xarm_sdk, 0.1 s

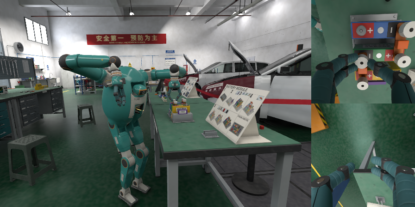R 395 -449 205, 28 -16 -95, -46 84 -28, 31, tips 0 -25 146, 12 24 147, -12 24 147. L 436 76 149, 0 -1 -100, 81 58 -1, 17, tips 0 17 144, 12 -17 146, -12 -18 146. Base. Camera 1101 -1073 378, -58 79 -19, 81 59 -3
right.set_servo_cartesian([395.5, -448.7, 205.3, -163.6, 9.4, -148.3])
right.set_gripper_position(212)
right.move_thumb(0.0, -24.9, 145.6)
right.move_index(11.5, 23.8, 146.6)
right.move_middle(-11.5, 23.5, 146.6)
left.set_servo_cartesian([435.6, 76.0, 148.9, -179.6, 0.1, 125.6])
left.set_gripper_position(116)
left.move_thumb(0.0, 16.8, 144.4)
left.move_index(11.5, -17.5, 145.8)
left.move_middle(-11.5, -17.7, 145.9)
base.move(0.0, 0.0, 0.0)

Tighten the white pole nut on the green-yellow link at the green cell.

right.set_servo_cartesian([395.3, -448.7, 205.2, -163.6, 9.4, -148.4])
right.set_gripper_position(211)
right.move_thumb(0.0, -24.6, 146.0)
right.move_index(11.5, 23.9, 146.5)
right.move_middle(-11.5, 24.4, 146.6)
left.set_servo_cartesian([435.7, 75.0, 148.9, -179.6, 0.3, 96.4])
left.set_gripper_position(13)
left.move_thumb(0.0, 4.2, 138.8)
left.move_index(11.5, -6.0, 141.8)
left.move_middle(-11.5, -7.8, 142.3)
base.move(0.1, 0.1, 0.0)
